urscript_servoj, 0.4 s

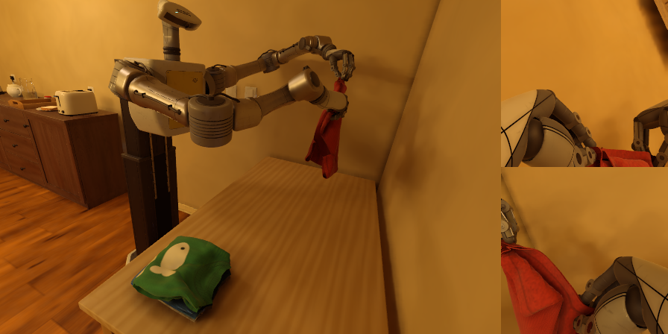R joints 76 32 -61 100 50 -40 97, 678 180 1187, -13 80 -59, 97 24 11, 0, tips 19 49 132, 28 60 136, 6 58 134, -11 54 131. L joints 86 89 -62 109 108 -37 14, 675 283 1311, 28 -39 -88, -76 46 -45, 0, tips 19 -50 132, 24 -63 136, 7 -60 135, -11 -55 131. Torso joints 743. Base. Camera 777 -768 1313, -37 84 -39, 90 43 8
servoj([1.3343, 0.5531, -1.0684, 1.7460, 0.8762, -0.6954, 1.6925]) # right
rq_move(255) # right
set_thumb([0.019, 0.049, 0.132]) # right
set_index([0.028, 0.060, 0.136]) # right
set_middle([0.006, 0.058, 0.134]) # right
set_ring([-0.011, 0.054, 0.131]) # right
servoj([1.5021, 1.5531, -1.0865, 1.9040, 1.8857, -0.6470, 0.2382]) # left
rq_move(255) # left
set_thumb([0.019, -0.050, 0.132]) # left
set_index([0.024, -0.063, 0.136]) # left
set_middle([0.007, -0.060, 0.135]) # left
set_ring([-0.011, -0.055, 0.131]) # left
set_torso([0.743])
set_base([0.000, 0.000, 0.0000])

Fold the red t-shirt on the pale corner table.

servoj([1.3617, 0.6414, -1.0487, 1.9197, 0.7397, -0.9613, 1.8574]) # right
set_thumb([0.021, 0.072, 0.120]) # right
set_index([0.022, 0.041, 0.128]) # right
set_middle([0.006, 0.051, 0.131]) # right
servoj([1.5239, 1.5671, -1.1739, 2.0192, 1.5885, -0.5792, 0.5977]) # left
set_thumb([0.021, -0.072, 0.120]) # left
set_index([0.022, -0.043, 0.128]) # left
set_middle([0.006, -0.052, 0.131]) # left
set_base([0.000, 0.000, 0.0002])
